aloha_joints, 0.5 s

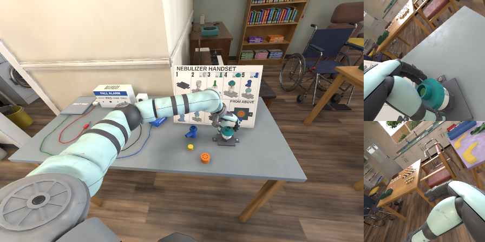R joints -49 91 90 144 -148 93 -42, 385 -386 410, 93 27 -23, 21 -94 -28, 81, tips 13 -10 103, 18 89 104, 3 90 105. L joints 70 46 -59 84 92 -63 18, 590 104 69, 0 1 -100, -67 74 1, 63, tips 13 -1 105, 18 -77 106, 3 -77 106. Torso joints 243. Base. Head 30 36. Camera 134 43 534, 61 40 -68, 50 -86 -6
[1.219, 0.810, -1.032, 1.466, 1.599, -1.094, 0.318, 0.78, 0.013, -0.001, 0.105, 0.018, -0.077, 0.106, 0.003, -0.077, 0.106, -0.861, 1.589, 1.574, 2.513, -2.587, 1.618, -0.738, 1.00, 0.013, -0.010, 0.103, 0.018, 0.089, 0.104, 0.003, 0.090, 0.105, 0.243, 0.000, 0.000, 0.000, 0.526, 0.637]

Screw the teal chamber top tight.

[1.294, 0.720, -1.147, 1.598, 1.202, -1.591, 1.745, 0.78, 0.012, -0.002, 0.105, 0.018, -0.077, 0.106, 0.003, -0.077, 0.106, -0.862, 1.590, 1.573, 2.512, -2.588, 1.618, -0.737, 1.00, 0.013, -0.010, 0.103, 0.018, 0.089, 0.104, 0.003, 0.090, 0.105, 0.243, 0.000, 0.000, 0.000, 0.525, 0.636]
